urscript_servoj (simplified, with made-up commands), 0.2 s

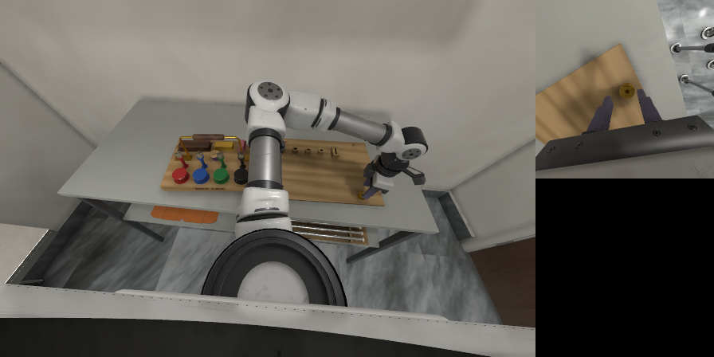R joints -11 100 100 110 84 77 8, 584 -322 56, 0 0 -100, -96 27 0, 43. Torso joints 579. Base. Head 4 56. Camera 241 5 599, 56 4 -83, 7 -100 0
servoj([-0.1875, 1.7434, 1.7472, 1.9211, 1.4685, 1.3465, 0.1381])
rq_move(155)
set_torso([0.579])
set_base([0.000, 0.000, 0.0000])
set_head([0.0678, 0.9768])

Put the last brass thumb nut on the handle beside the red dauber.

servoj([-0.1864, 1.7337, 1.7608, 1.9267, 1.4835, 1.3364, 0.1391])
set_base([0.000, 0.000, 0.0001])
